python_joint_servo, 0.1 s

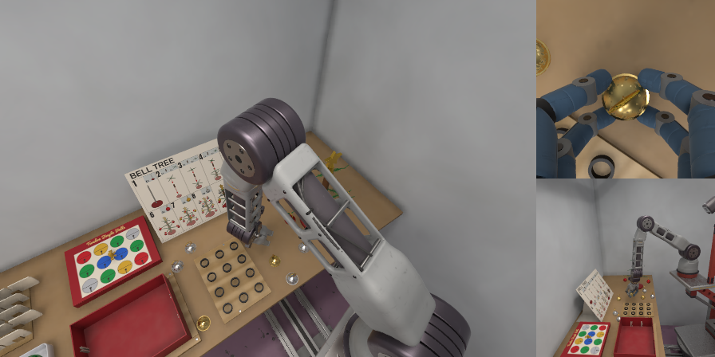R joints -1 51 123 81 -21 77, 686 -82 53, 15 -36 -92, -93 -38 -1, 21, tips 19 -19 146, 18 18 146, -18 17 145, -18 -16 146. Torso joints 521. Base. Camera 360 223 939, 43 -46 -78, -73 -68 0
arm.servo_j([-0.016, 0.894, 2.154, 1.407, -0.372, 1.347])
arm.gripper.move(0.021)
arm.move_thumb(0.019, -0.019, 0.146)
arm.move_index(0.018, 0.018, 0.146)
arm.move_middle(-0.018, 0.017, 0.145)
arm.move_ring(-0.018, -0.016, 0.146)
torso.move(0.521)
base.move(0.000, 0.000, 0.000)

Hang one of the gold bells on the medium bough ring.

arm.servo_j([0.016, 0.800, 2.223, 1.584, -0.383, 1.243])
arm.gripper.move(0.006)
arm.move_thumb(0.019, -0.014, 0.145)
arm.move_index(0.018, 0.009, 0.143)
arm.move_middle(-0.018, 0.011, 0.143)
arm.move_ring(-0.018, -0.008, 0.144)
